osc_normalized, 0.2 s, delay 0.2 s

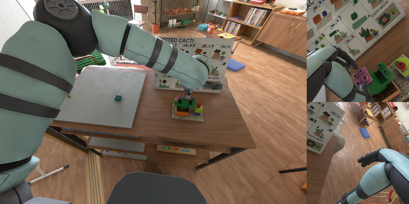R 448 -368 377, -8 3 -100, 90 -42 -8, 81, tips 13 -10 103, 18 89 104, 3 90 105. L 496 -98 138, -7 -9 -99, -100 -1 7, 22, tips 12 -14 91, 14 -59 92, 5 -38 53. Base. Head 7 43. Camera 148 8 499, 62 9 -78, 12 -99 -2

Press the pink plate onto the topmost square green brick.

[0.000, 0.000, 0.000, 0.000, 0.000, 0.000, -1.00, 0.000, 0.000, 0.000, 0.000, 0.000, 0.000, 0.000, 0.000, 0.000, -0.005, -0.001, 0.001, 0.018, -0.012, -0.012, 0.42, 0.000, 0.000, 0.000, 0.000, 0.000, 0.000, 0.000, 0.005, 0.022, 0.000, 0.000, 0.000, 0.000, 0.000]
